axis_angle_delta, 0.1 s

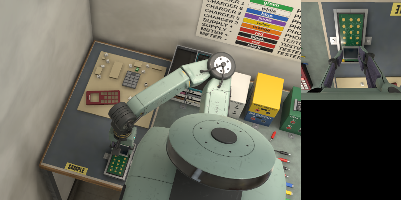R 318 285 38, 1 0 -100, 2 100 0, 43. Base. Camera -330 93 1525, 50 9 -86, 26 -97 5

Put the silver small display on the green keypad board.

position: 0.0 0.0 0.0; gripper: 5.8
base: 0.0 0.0 0.0
